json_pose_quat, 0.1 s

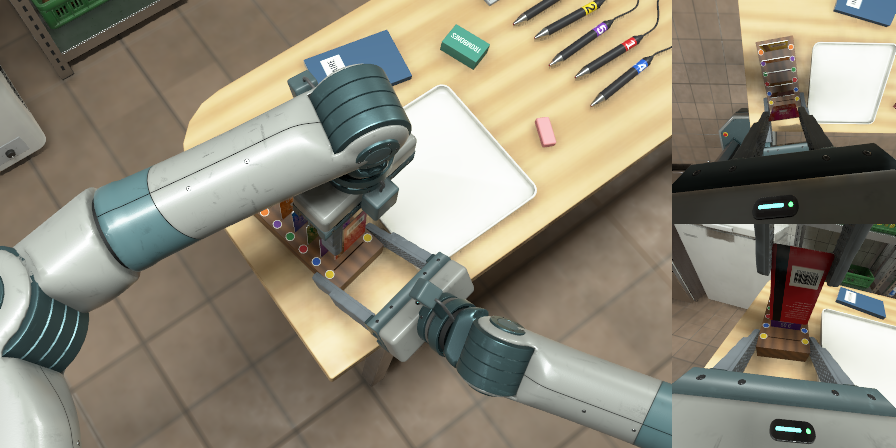R 661 166 25, 49 69 -53, 82 -58 0, 88. L 662 166 149, 0 0 -100, 81 -58 0, 53. Camera 369 138 936, 35 5 -94, 17 -99 0
{"right": {"position": [0.661, 0.166, 0.025], "rotation": [0.223, -0.776, -0.401, -0.433], "gripper": 0.088}, "left": {"position": [0.662, 0.166, 0.149], "rotation": [0.001, -0.889, -0.457, 0.001], "gripper": 0.053}}

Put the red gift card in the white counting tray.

{"right": {"position": [0.662, 0.165, 0.025], "rotation": [0.221, -0.776, -0.401, -0.433], "gripper": 0.084}, "left": {"position": [0.662, 0.166, 0.185], "rotation": [0.002, -0.889, -0.457, 0.002], "gripper": 0.049}}
